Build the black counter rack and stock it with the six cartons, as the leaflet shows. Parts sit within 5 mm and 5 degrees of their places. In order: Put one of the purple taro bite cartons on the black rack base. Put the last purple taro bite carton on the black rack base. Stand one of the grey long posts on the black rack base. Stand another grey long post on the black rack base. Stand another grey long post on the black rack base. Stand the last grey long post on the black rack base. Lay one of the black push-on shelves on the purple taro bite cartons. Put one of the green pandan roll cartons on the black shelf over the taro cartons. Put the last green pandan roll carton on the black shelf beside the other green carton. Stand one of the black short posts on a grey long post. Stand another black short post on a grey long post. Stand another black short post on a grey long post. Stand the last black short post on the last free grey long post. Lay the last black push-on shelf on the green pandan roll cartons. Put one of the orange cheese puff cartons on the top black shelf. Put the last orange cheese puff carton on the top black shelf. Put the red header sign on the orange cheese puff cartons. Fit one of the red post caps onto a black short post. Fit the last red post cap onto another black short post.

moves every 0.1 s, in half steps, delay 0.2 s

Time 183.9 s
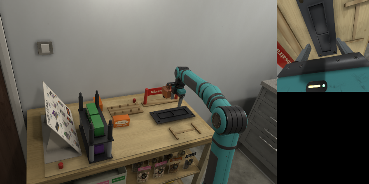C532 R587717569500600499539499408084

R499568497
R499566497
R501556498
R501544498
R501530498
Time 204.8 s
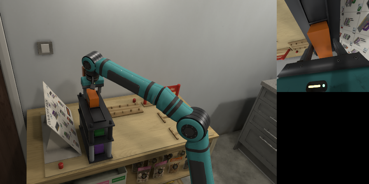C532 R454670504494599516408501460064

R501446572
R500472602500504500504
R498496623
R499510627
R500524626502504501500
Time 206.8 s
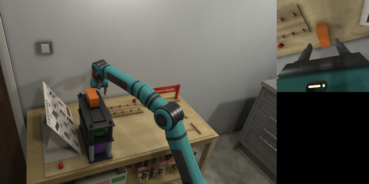C532 R452716570494598516406500465074

R503532499
R503520499
hold
hold
hold
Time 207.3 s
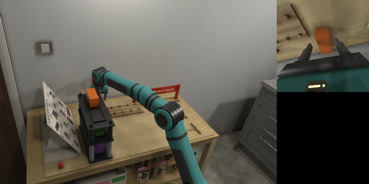C532 R452725570494598516406500465074

hold
R501498498
R501504498
R503508499
R503510499
R503510499
R503510499
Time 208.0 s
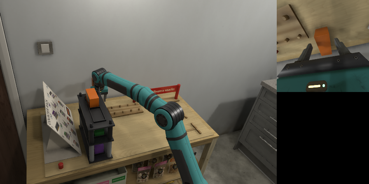C532 R452727570494598516406500465074

R503512499
R503512499
R503512499
R501510498
R501510498
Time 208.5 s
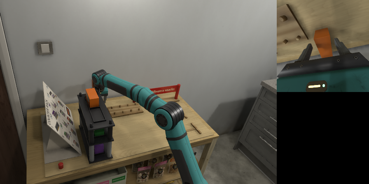C532 R452730570494598516406500465074

R501510498
R503510499
R503510499
R503510499
R503510499
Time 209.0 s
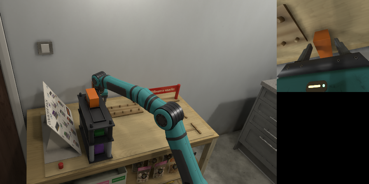C532 R452733570494598516406500465074

R503512497
R503512497
R503508499
hold
hold
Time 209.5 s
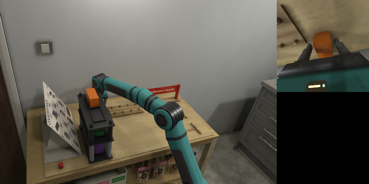C532 R452736570494598516406500465074

hold
R503496499500502500474
hold
hold
hold
hold
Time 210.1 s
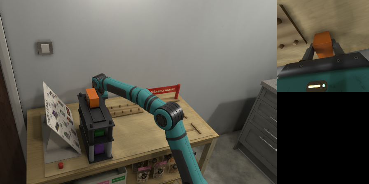C532 R452736570494598516406500466050

R501480498
R501454498
R503418499
R503388497
R503372491
R505366481
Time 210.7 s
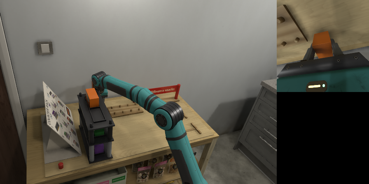C532 R452728570494598516406500466050

R508368465500498500500
R511370451
R512376436
R514380428
R514384422500498500500
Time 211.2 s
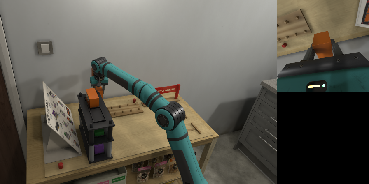C532 R453701563494599516406500465050

R514384422
R516384423
R516384423
R514386422
R516384423500498500500
